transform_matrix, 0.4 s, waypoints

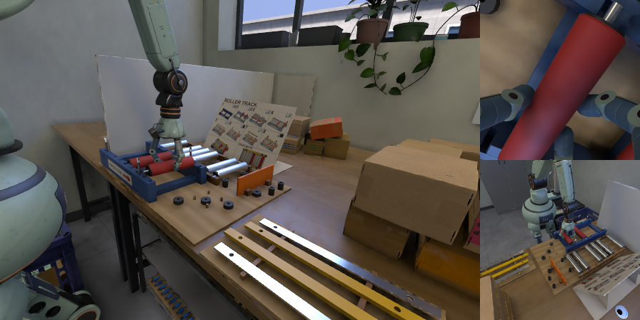R 371 28 837, -6 0 -100, 1 100 0, 37, tips 0 -33 147, 18 15 144, -18 15 143. Base. Camera 15 -581 1108, 71 62 -34, 67 -74 6
matrix: -0.998 0.011 -0.055 0.371 0.011 1.000 -0.003 0.028 0.055 -0.003 -0.998 0.837; gripper: 0.037; thumb: 0.000 -0.033 0.147; index: 0.018 0.015 0.144; middle: -0.018 0.015 0.143
base: 0.000 0.000 0.000

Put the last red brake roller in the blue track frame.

matrix: -0.999 0.010 -0.037 0.369 0.010 1.000 0.002 0.027 0.037 0.001 -0.999 0.823; gripper: 0.023; thumb: 0.000 -0.016 0.141; index: 0.011 0.007 0.140; middle: -0.011 0.007 0.140
